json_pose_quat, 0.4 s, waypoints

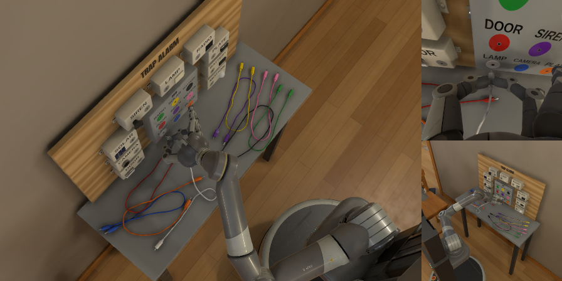R 718 234 95, 82 3 -57, 12 -99 11, 5, tips 0 -16 159, 30 122 159, 0 13 161, -30 110 169. Base. Camera 237 573 1490, 26 -29 -92, -70 -71 3
{"arm": {"position": [0.718, 0.234, 0.095], "rotation": [0.021, 0.884, 0.076, 0.461], "gripper": 0.005, "thumb": [0.000, -0.016, 0.159], "index": [0.030, 0.122, 0.159], "middle": [0.000, 0.013, 0.161], "ring": [-0.030, 0.110, 0.169]}, "base": [0.000, 0.000, 0.000]}

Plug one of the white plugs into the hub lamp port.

{"arm": {"position": [0.720, 0.233, 0.094], "rotation": [0.024, 0.891, 0.074, 0.447], "gripper": 0.000, "thumb": [0.000, -0.003, 0.150], "index": [0.030, 0.124, 0.157], "middle": [0.000, -0.009, 0.147], "ring": [-0.030, 0.116, 0.164]}}
